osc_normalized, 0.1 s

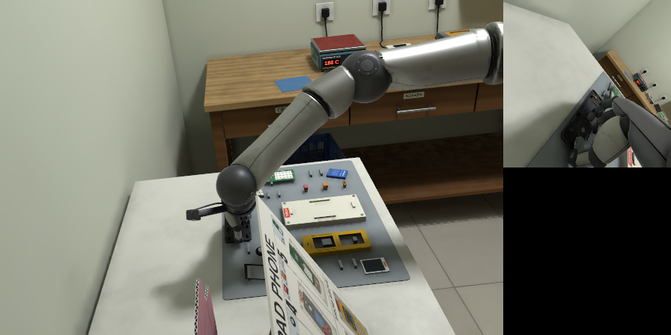R 594 -273 822, 0 0 -100, -18 -98 0, 19, tips 13 17 90, 14 60 92, 5 37 62, -9 34 56. Base. Camera 696 491 1418, -16 -85 -50, -97 24 -9

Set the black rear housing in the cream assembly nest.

[-0.002, 0.001, 0.021, 0.000, 0.000, 0.000, 0.90, 0.003, 0.012, -0.001, 0.003, -0.010, -0.004, 0.000, 0.000, -0.006, 0.000, 0.000, -0.006, 0.000, 0.000, 0.000]
